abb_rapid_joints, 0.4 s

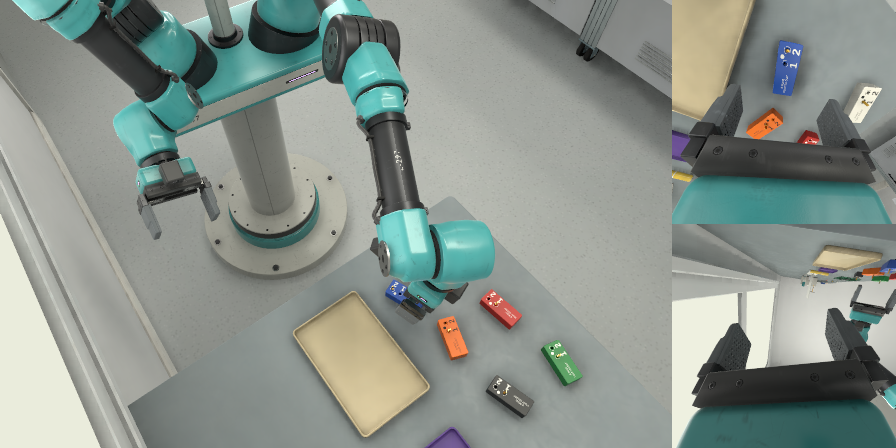R joints -5 29 144 13 -65 138, 531 -260 150, 94 -2 -35, -10 94 -32, 94. L joints -15 78 30 -11 87 -133, 811 52 77, -18 -10 -98, -48 88 0, 94. Camera 1085 -209 921, -47 20 -86, 45 89 -5
T_ROB_R: MoveAbsJ [-4.6,29.2,144.4,13.4,-65.1,137.6], vmax, fine, tool0;
T_ROB_R: g_MoveTo 94.0;
T_ROB_L: MoveAbsJ [-14.9,77.7,29.5,-10.8,86.7,-132.9], vmax, fine, tool0;
T_ROB_L: g_MoveTo 93.6;

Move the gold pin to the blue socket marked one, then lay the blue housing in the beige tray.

T_ROB_R: MoveAbsJ [-4.6,29.4,144.5,13.4,-65.7,98.5], vmax, fine, tool0;
T_ROB_R: g_MoveTo 36.4;
T_ROB_L: MoveAbsJ [-14.4,77.7,34.8,-11.1,81.5,-132.4], vmax, fine, tool0;
T_ROB_L: g_MoveTo 45.5;
